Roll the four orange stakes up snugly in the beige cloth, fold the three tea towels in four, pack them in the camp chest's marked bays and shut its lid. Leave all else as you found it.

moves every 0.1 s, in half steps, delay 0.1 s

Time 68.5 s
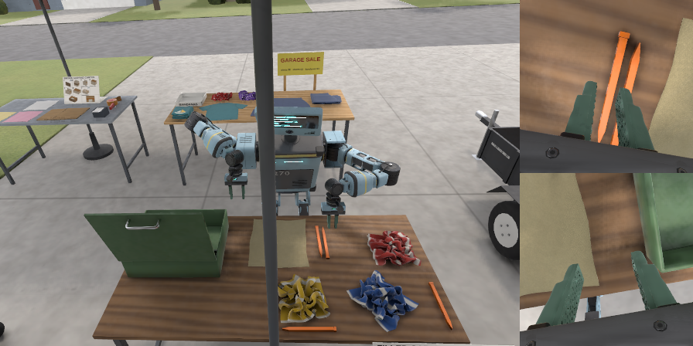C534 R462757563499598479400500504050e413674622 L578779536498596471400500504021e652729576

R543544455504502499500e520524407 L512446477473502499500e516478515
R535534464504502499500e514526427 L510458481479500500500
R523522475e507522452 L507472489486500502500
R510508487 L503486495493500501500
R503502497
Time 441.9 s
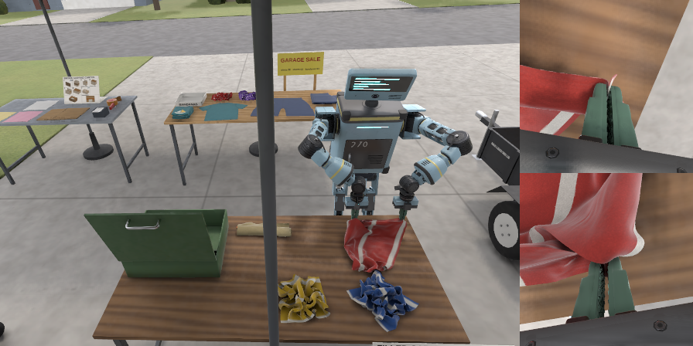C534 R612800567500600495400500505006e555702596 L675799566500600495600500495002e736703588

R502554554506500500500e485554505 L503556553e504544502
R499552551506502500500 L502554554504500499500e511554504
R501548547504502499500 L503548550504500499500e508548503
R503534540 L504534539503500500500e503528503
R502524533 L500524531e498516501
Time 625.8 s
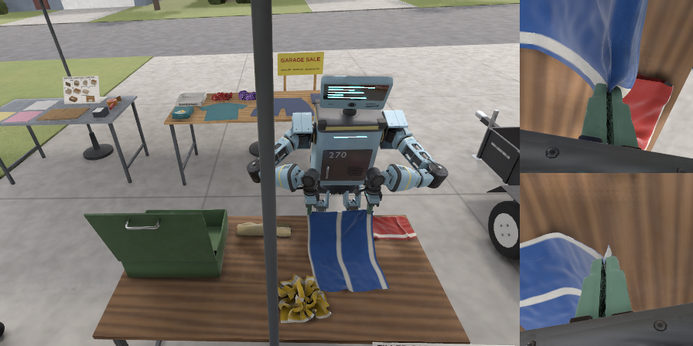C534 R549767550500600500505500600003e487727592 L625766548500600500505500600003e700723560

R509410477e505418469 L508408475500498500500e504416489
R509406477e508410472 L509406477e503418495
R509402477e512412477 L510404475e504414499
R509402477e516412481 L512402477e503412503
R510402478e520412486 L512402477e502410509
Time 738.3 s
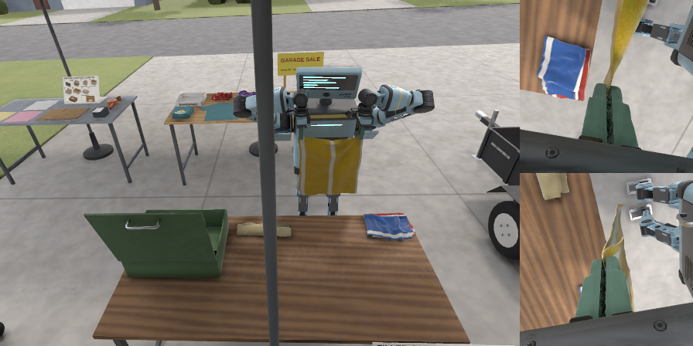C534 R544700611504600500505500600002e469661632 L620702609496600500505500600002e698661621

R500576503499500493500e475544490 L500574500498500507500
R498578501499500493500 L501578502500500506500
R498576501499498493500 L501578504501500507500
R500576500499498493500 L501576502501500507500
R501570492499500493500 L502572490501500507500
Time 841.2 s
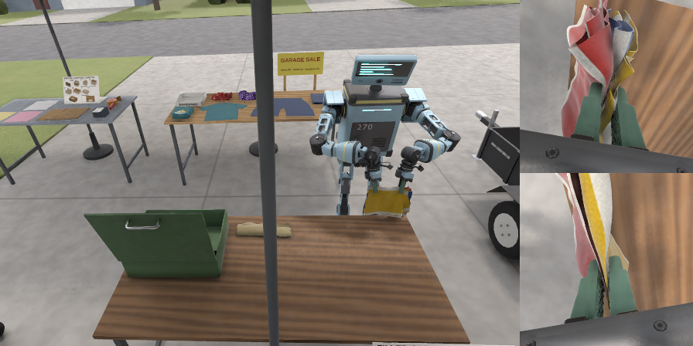C534 R644773591513596476496476403008e576727649 L679772589485596477495476403011e754724639

R498494528506502500500 L505494527506500498500
R499488545508500501500e487490503 L504488544509498498500
R500484558514500501500 L504486557513498497500
R499480564514502501500 L505482564514498498500
R501484565514502501500 L503482566514498498500
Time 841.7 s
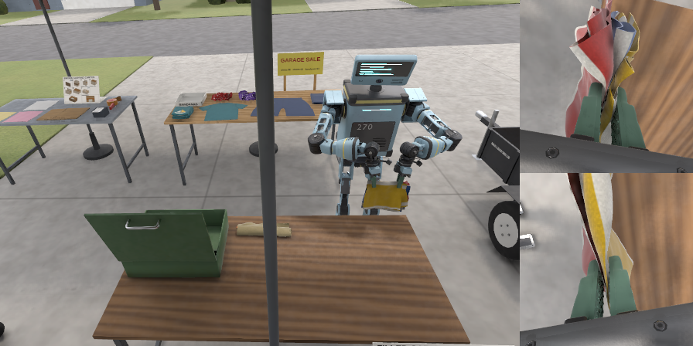C534 R645769603513598485496485401008e572725650 L679769602485598486495485401011e757723640

R503482566514502501500 L503482566514498498500
R502482564514502501500 L504482563514500498500e510492502
R500486552513500500500 L502486551511500498500e507492502
R500490537510500499500 L502490536509500498500e503496500
R500496518 L501496520
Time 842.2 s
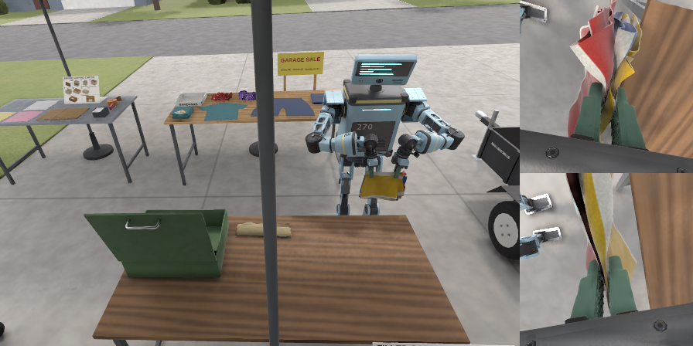C534 R646765618514599495495496400008e570725652 L680764617487599496495495400011e759722640

hold
hold
R500500500
hold
hold
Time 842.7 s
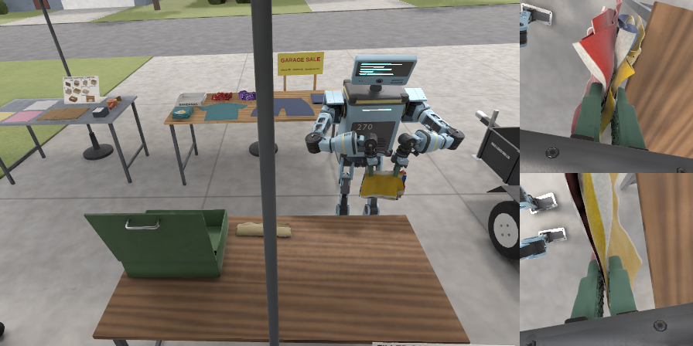C534 R646765619514599496495496400008e570725652 L680764617487599497495496400011e760722640

B500498500
B501491500
B502483500
L494500500502500499500 B503477499
B503475499
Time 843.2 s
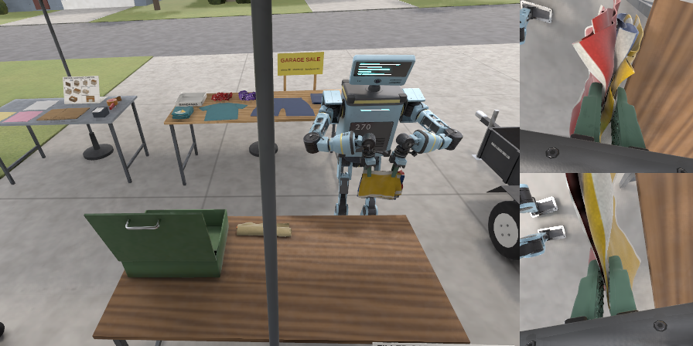C534 R640765618514599496495496400008e563725651 L674764617487599497495496400011e753722640

B502479500
B501487500
hold
hold
B500501500
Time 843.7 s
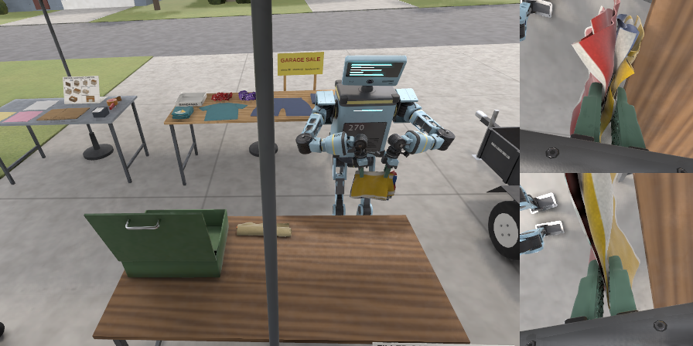C534 R633765618514599496495496400008e557725651 L667764617487599497495496400011e747722639

B500499500
B500497500
B501496500
B501496500
B500496500
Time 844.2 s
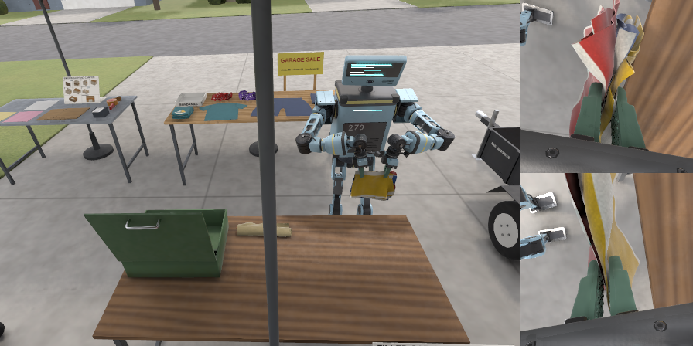C534 R632765618514599496495496400008e556725651 L666764616487599497495496400011e745722639

B500495500
B501495500
B501494500
B501493500
B501493500
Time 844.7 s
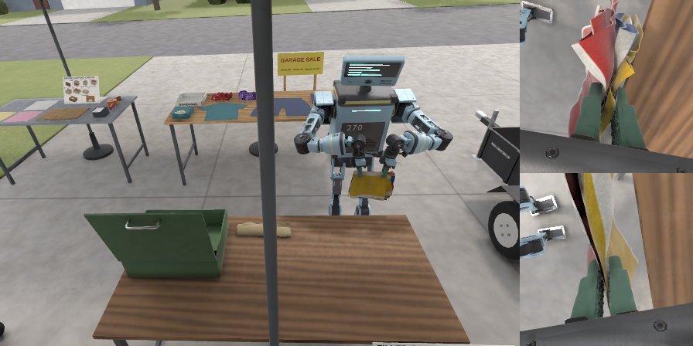C534 R629765618514599496495496400008e553725651 L663764616487599497495496400011e742722639

B501493500
B500492500
B500491500
B501491500
B502491499
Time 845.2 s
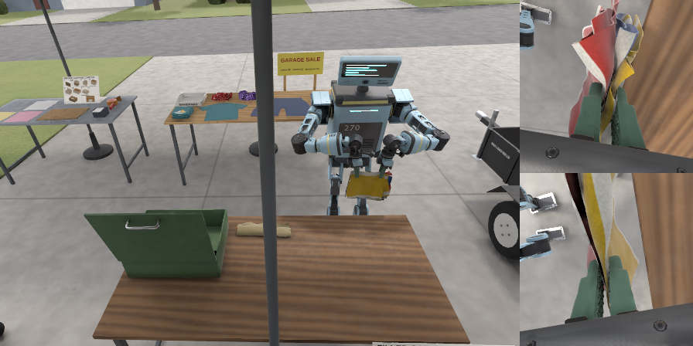C534 R624765618514599496495496400008e548725651 L658764616487599497495496400011e738722639

B501491499
B501491500
B501490500
B501489500
B501489500
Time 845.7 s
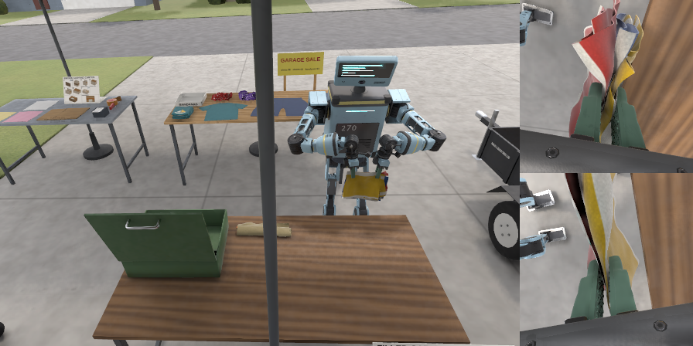C534 R619765617514599496494496400008e543725650 L653764616487599497495496400011e732722638

B501490500
B501490500
B501489500
B502489500
B502489499
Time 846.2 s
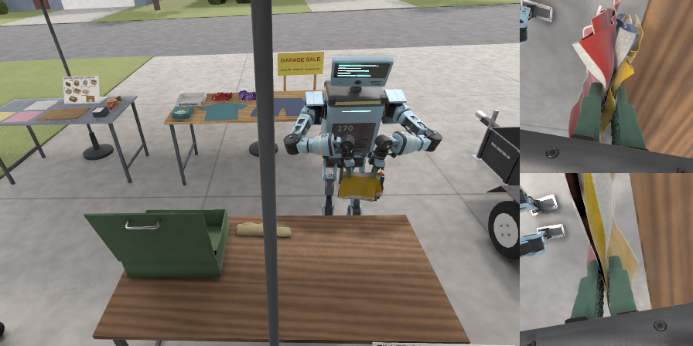C534 R613765617514599496494496400008e537725650 L647764615487599497495496400011e727722638

B501489499
B501489500
B501489500
B501489500
B501490500
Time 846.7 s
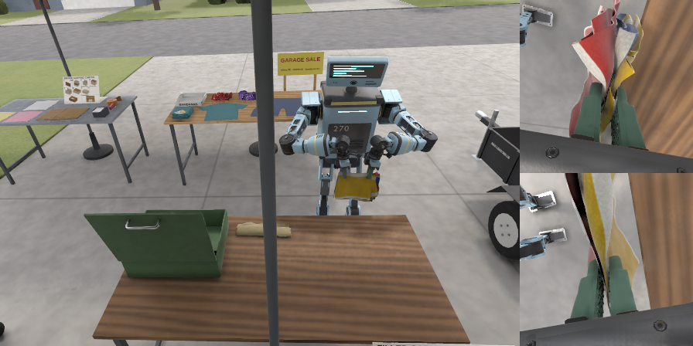C534 R607765617514599496494496400008e531725650 L641764615487599497494496400011e720722638

B501490500
B501490500
B501490500
B501490500
B501491500
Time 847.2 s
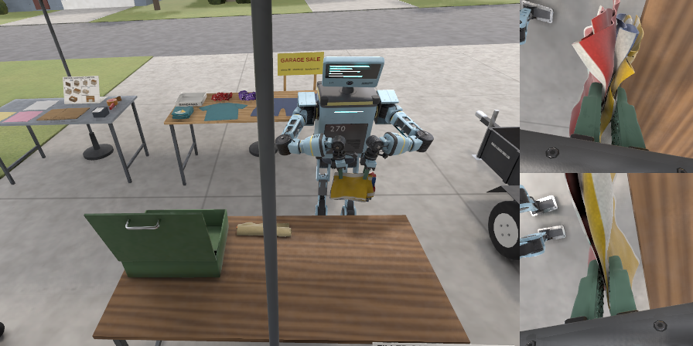C534 R602765616514599496494496400008e527725650 L636764615487599497494496400011e716722637

B501491500
B501492499
B501492499
B501492500
B501493500
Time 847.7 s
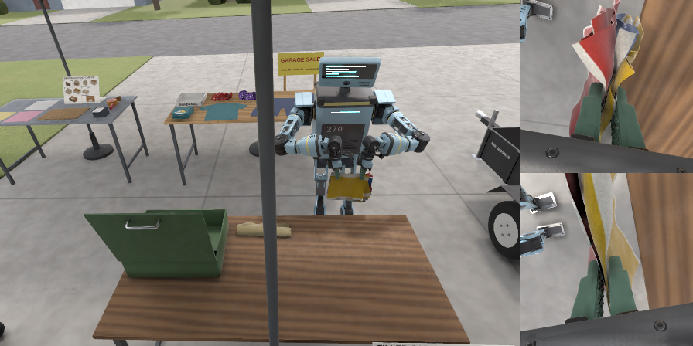C534 R597765616514599496494496400008e521725649 L631764614487599497494496400011e710722637

B501494500
B501494500
B500494500
B500495500
B500496500
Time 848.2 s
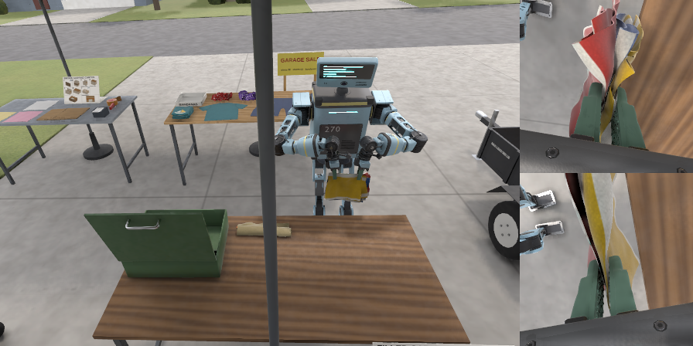C534 R593765616514599496494496400008e518725649 L627764614487599497494496400011e707722637

B501496500
B501497500
B500498500
B500498500
hold
